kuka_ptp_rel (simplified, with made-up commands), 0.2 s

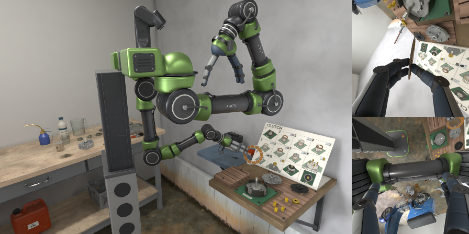R joints -1 79 129 0 112 0, 261 -219 1487, 0 0 -100, 100 0 0, 126, tips 0 -75 146, 12 74 147, -12 74 147. L joints -14 -5 120 -10 -60 -71, 587 44 1045, 65 -67 -35, 51 73 -45, 0, tips 0 7 144, 12 -7 146, -12 -7 146. Torso joints 681. Base. Camera -168 -888 1576, 33 90 -27, 93 -35 -4

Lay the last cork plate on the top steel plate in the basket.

L: PTP_REL {A1 -4.29, A2 -1.19, A3 -0.52, A4 -6.19, A5 -0.83, A6 14.08}
